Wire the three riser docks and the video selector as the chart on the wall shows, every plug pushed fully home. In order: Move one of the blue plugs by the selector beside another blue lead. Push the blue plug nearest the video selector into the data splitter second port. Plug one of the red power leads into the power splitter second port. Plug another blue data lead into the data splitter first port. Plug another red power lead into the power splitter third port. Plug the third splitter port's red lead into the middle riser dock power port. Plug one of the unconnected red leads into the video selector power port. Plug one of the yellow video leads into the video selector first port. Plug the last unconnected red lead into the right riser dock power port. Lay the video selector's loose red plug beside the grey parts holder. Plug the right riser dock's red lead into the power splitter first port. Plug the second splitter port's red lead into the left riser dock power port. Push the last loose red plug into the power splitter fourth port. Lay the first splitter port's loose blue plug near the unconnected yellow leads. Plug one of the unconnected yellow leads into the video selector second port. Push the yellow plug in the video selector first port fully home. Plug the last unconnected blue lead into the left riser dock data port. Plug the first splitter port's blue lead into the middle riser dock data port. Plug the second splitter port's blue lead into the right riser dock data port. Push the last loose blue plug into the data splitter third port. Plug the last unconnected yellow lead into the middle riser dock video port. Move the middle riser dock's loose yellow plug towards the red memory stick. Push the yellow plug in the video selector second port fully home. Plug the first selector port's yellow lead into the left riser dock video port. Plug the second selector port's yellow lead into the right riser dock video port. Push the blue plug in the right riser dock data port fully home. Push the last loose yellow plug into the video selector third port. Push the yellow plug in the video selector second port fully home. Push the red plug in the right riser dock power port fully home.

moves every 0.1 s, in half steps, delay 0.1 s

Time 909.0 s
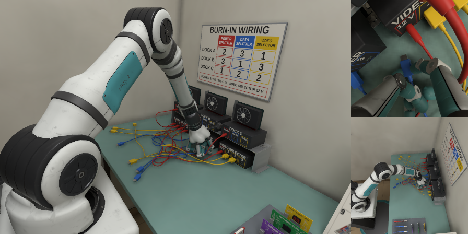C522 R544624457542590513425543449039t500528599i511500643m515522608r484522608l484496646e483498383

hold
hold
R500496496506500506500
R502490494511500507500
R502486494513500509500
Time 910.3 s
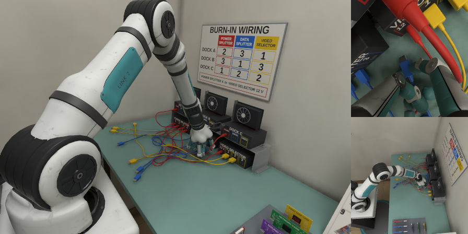C522 R544622457537590522423543453039t500528599i510500643m516522608r484522608l483498645e484494380

R492498529511484487500
R492498529511484487500
R494498531511484487500
R492498529509486489500
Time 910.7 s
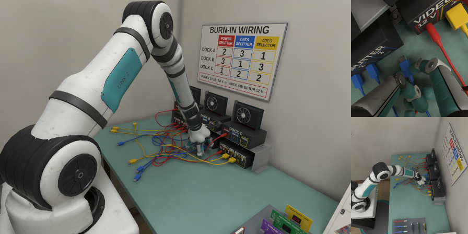C522 R542622464542584533434554448039t500528600i510500643m516522608r484522608l483498645e483495381

R495496516506492494500
R498496504
hold
hold
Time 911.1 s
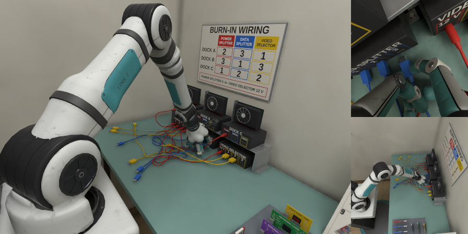C522 R542622468543582538439558446039t500528599i510499643m516522608r484522608l483498645e482496382

hold
R502498498502502498500
R506498500
R506500502502502498500
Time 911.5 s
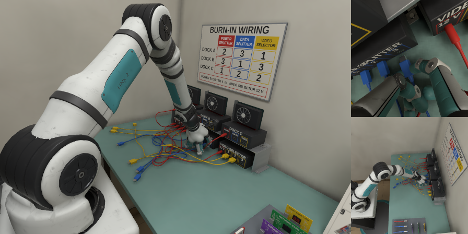C522 R542622468544581538439559447039t500528600i510499643m516522608r484522608l483498645e483496382

R508498501
R508498503
R508496503
R508498501
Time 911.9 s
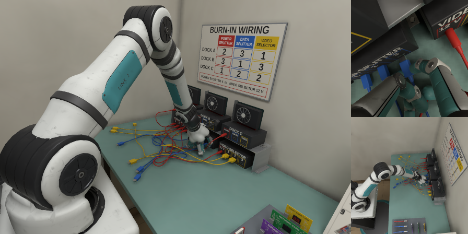C522 R544622469545581538439559448039t500528599i510500643m516522608r484522608l483498645e483497383

R510496501
hold
hold
hold
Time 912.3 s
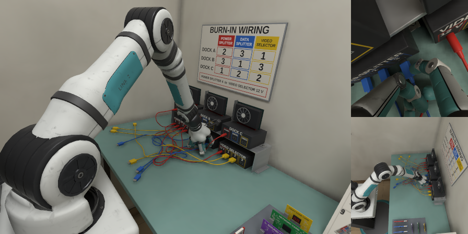C522 R545622469545581538438559448039t500528600i510500643m515522608r484522608l483501645e484497383

R504498502
R506496504
R508496505
R510496505
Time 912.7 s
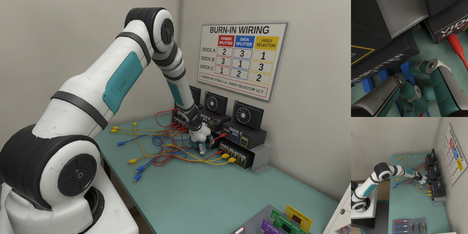C522 R546621470545581538438559448039t500528599i509502642m515522608r484522608l482503645e484498383

hold
hold
R504498500
R502498498
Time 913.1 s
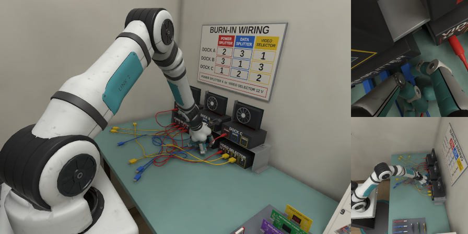C522 R546621470545581538438559448039t500528600i509504642m515522608r484522608l482504644e484498383

hold
hold
R506500502504506494500
R508502505507510491500
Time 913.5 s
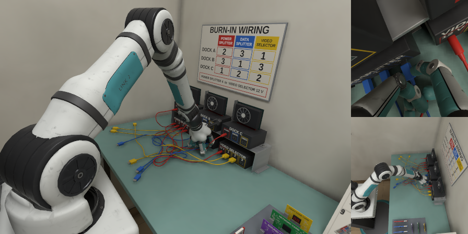C522 R546622470547580538438561450039t500528599i509503641m515522608r484522608l482504644e484498383

R511500507506508494500
R515498507
hold
hold
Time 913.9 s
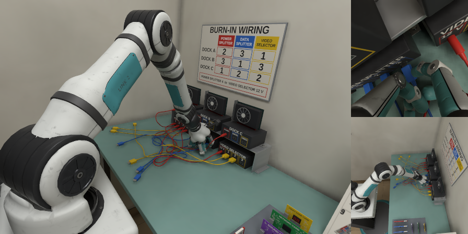C522 R547622471550578538438563453039t500528600i509506641m515522608r484522608l482506643e484499384

R508498503
R506498502
hold
hold
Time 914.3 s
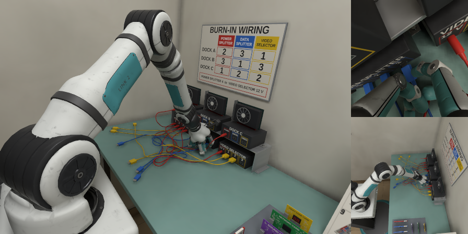C522 R546622470550578538438563453039t500528600i509505641m515522608r484522608l482506643e483499384

R510498505500506500500
R513498507500510500500
R515496509500508500500
R517496511
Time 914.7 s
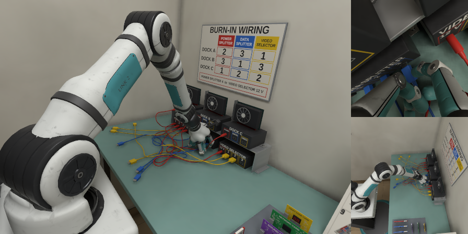C522 R547621471551578536436562455039t500528599i509504641m515522608r484522608l482506643e483500385

hold
hold
R504498500
R502498498
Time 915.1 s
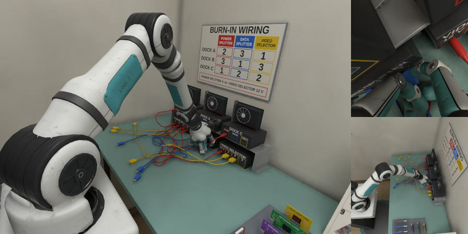C522 R548621472551578536436562456039t500528600i509503641m515522608r484522608l482505644e484500385

hold
hold
Ri503498500l500497498
Ri509497500l491497499
Ri509497500
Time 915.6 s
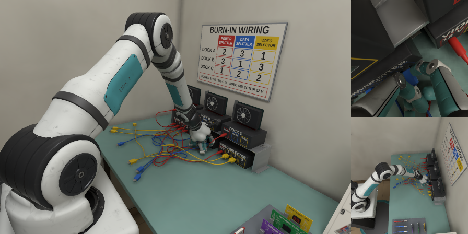C522 R548621472551578536436562456039t500528599i511502641m515522608r484522608l481504644e484500385

Ri509497500l491497499
R500498496i504496503l497495502
Ri499497503l502494503
Ri495498502l506495503
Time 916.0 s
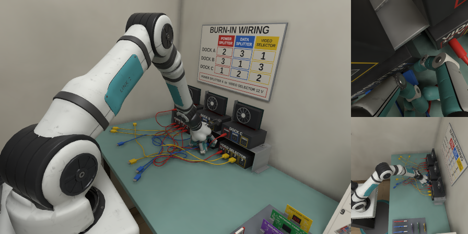C522 R548622472552578535436563456039t500528600i519498643m515522608r484522608l473498644e484500385

Ri493498501l509494502
Ri490498500l512491501
R502498498500500500500i490498499l512488500
Ri494497501l507486501
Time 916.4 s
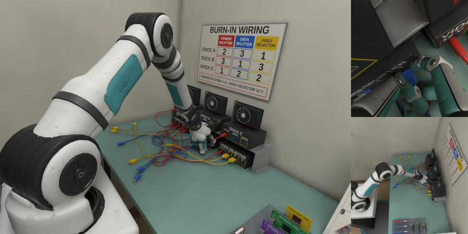C522 R548622472551578536436562455039t500528599i512496645m516522608r484522608l481497646e483500385

Ri499497502l503485500
Ri504498502l499484499
Ri508498501l495484498
Ri510499500
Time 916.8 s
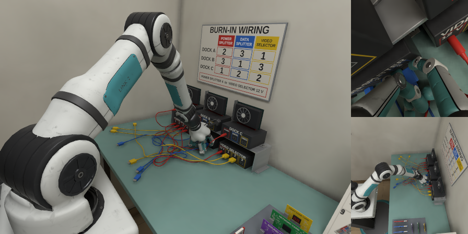C522 R547622471551578535436562455039t500528600i512495647m516522608r484522608l481494646e483500385

Ri510500500l493486499
R506494502i509500499l490488503
Ri505500500l490489505
Ri498500500l496494505
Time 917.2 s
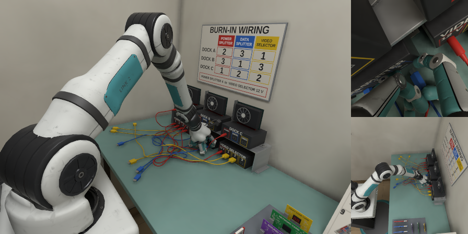C522 R548622471551578535436562455039t500528599i522496646m516522608r484522608l479492642e484500385

Ri494500501l500497503
Ri490500500l503498503
Ri489498500l503499502
Ri489496499l502498503
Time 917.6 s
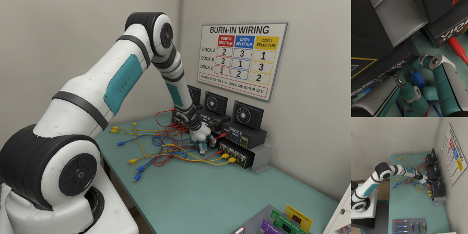C522 R548622471551578535436562455039t500528600i516497646m516522608r484522608l482495644e483500385

R496490494500500502500i491495499l497497504
R483476487496500506500i497493500l491494505
R466456477493500509500i506495500l487494504
R449438470491500513500i508501501l495499500
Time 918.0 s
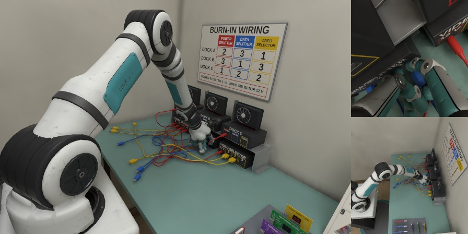C522 R546619470549580534434559454039t500528600i507492646m516522608r484522608l478492649e481495382

R441430465489500515500i507503501l502502498
R441432463489500515500i504503501
R439440459489500515500l504501498
R434448453489500517500
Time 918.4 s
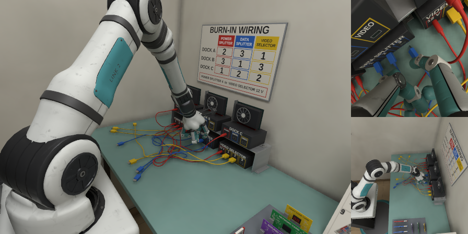C522 R533605462540587528428549450039t500528599i515494646m516522608r484522608l477493648e474483372

R432458447489500515500i500501500
R431466443489500515500
R429474439491500515500
R429480437491500513500
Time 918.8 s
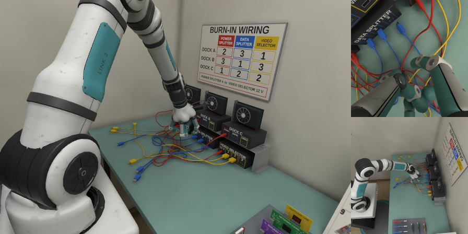C522 R518596451530593521424537447039t500528600i516495646m516522608r484522608l478493647e467475361

R433486439491500511500
R437494443493500511500
R450498452495502508500
R465498465494502506500
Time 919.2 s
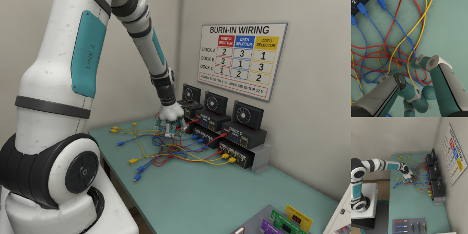C522 R503594439523596517421529446039t500528599i515495646m516522608r484522608l478493647e462470352

R478498480
R491498491
hold
hold
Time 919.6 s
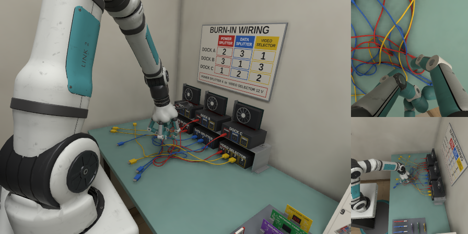C522 R499594435522597515420526445039t500528600i515495646m516522608r484522608l478493647e461470351

Ri506498500
hold
hold
hold
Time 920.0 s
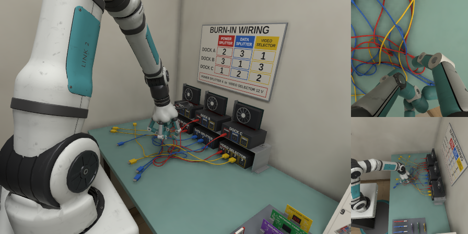C522 R499594435521597514420526445039t500528599i520494646m516522608r484522608l478493647e461470351

hold
hold
hold
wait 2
R519498511502498498500
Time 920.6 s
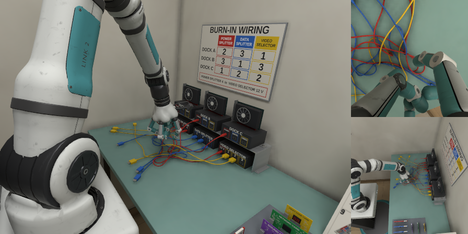C522 R499594435521597514420526445039t500528600i521493646m516522608r484522608l478493647e461470351

R538498527504498494500
R558502544507496491500
R573504554509496489500
R579508556509496487500
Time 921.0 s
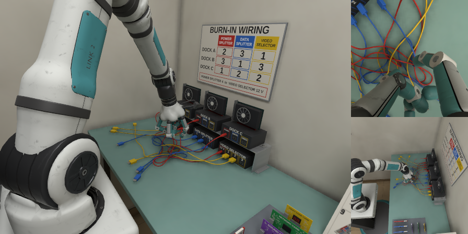C522 R511595445526595519423533445039t500528599i521493646m516522608r484522608l478493647e465473358

R579514556511496485500
R577524554513496485500
R574534550513494485500
R570548545513494485500
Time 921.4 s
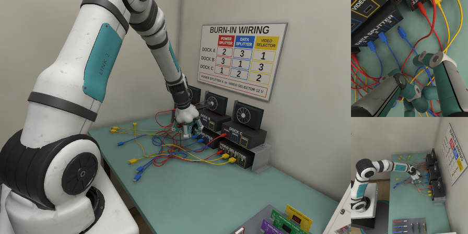C522 R529600457535590527429544445039t500528600i521493646m516522608r484522608l478493647e473480368

R561558539513496483500
R544560529513498485500
R525556516511496489500
R515550509509496491500
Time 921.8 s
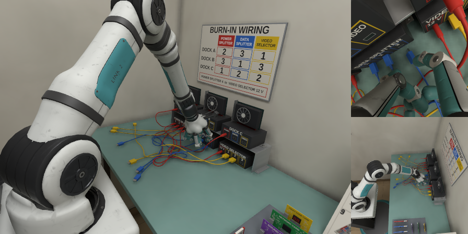C522 R540614464543583535436555447039t500528599i521493646m516522608r484522608l478493647e480490377

R508542503
R504528502504500498500
R500512500
hold
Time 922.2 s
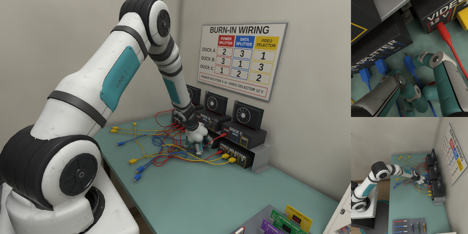C522 R541620465545581538437558448039t500528600i521493646m516522608r484522608l478493647e482494380

hold
hold
Ri496501500l504502500
hold
hold
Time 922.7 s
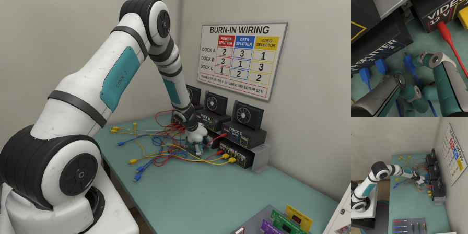C522 R541620465545581538437558448039t500528599i519494647m516522608r484522608l481494647e481494380

hold
hold
hold
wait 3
R498498498494498496500
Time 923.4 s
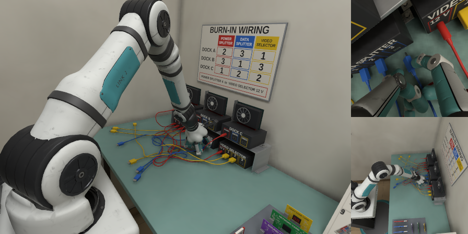C522 R541620465545581538437558448039t500528599i518494646m516522608r484522608l482494647e481494380

R494502498488498497500
R494508498488498497500
R498510498492498495500
R500508496494500494500
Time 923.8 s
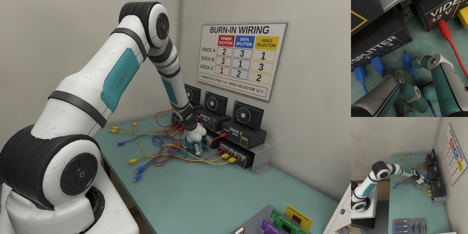C522 R540622465547583532440556443039t500528600i518494646m516522608r484522608l482495647e481496383

R500506494496500496500
R502508496
R502508496
hold
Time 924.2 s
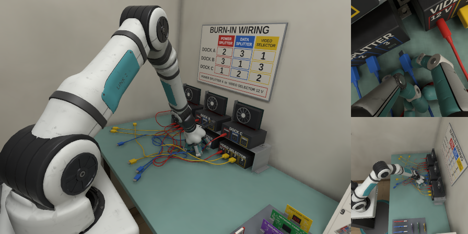C522 R540624465548583530441555441039t500528600i518494646m516522608r484522608l482495647e481497384

hold
hold
hold
R502500498
hold
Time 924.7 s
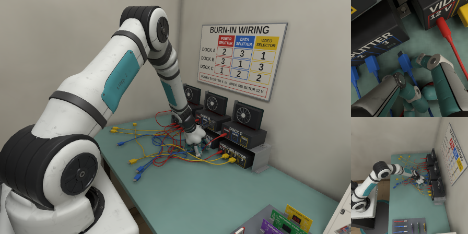C522 R540624465547583530441555441039t500528599i518494646m516522608r484521607l482494647e481497384

hold
Ri489504496l511503496
Ri485505492l515505491
Ri485505491l515505491
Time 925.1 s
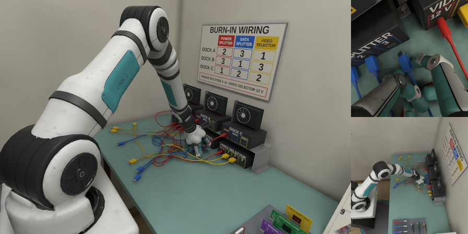C522 R540624465547583530441555441039t500528600i515496646m516522608r484521607l485496646e481497384

Ri484503491l516503490
Rl516501490
hold
hold
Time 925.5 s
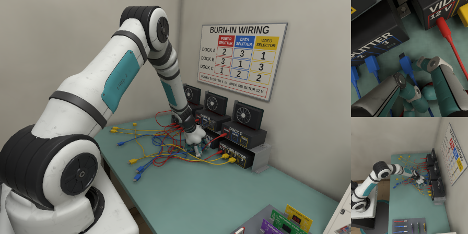C522 R540624465547583530441555441039t500528599i515499645m516522608r484521607l487497644e481497384

Ri483500490
Rl514502492
hold
hold
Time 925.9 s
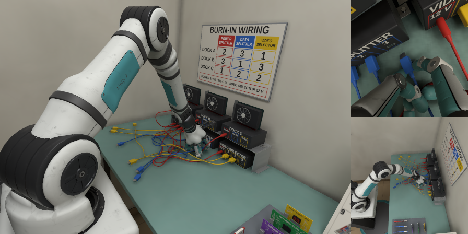C522 R540624465547583530441555441039t500528600i515499645m516522608r484521607l488497643e481497384

R502494498502500506500
R504484498503502512500
R504478496503502514500
R500478498505500514500
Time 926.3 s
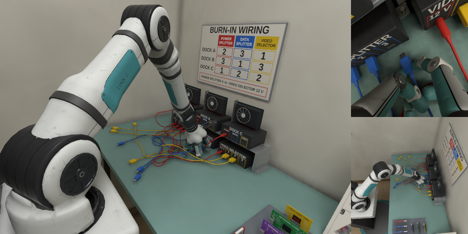C522 R541623465543585530437552443039t500528599i515499645m516522608r484522608l488497644e482495382

R500484498
hold
R500498498500500502500
hold
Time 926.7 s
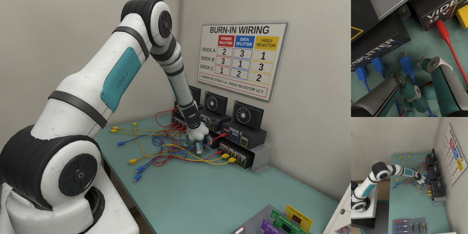C522 R540620465538587532434550444039t500528600i515499645m516522608r484522608l488497644e483494380

hold
R498502502504502494500
R497504508505504486500
R495506510507504483500
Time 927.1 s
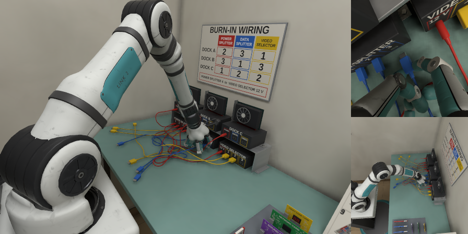C522 R541621465541585533435552445039t500528599i515499645m516522608r484522608l488497644e482495382

R497504512507506483500
R499502508505504488500
R500500504504502494500
R500498498
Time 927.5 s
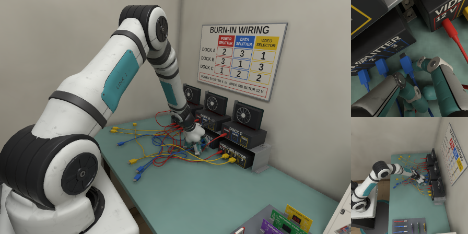C522 R540622468550579534439561449039t500528600i515499645m516522608r484522608l488497644e480497384

hold
hold
R502496498508500501500
R504494498516502503500
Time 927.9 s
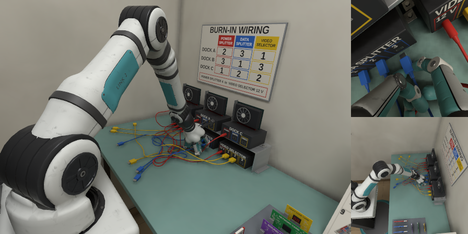C522 R540622468551579535439562450039t500528599i515499645m516522608r484522608l488497644e480497384

R504496498514502505500
R506498500508502503500
R508498501
R506498504
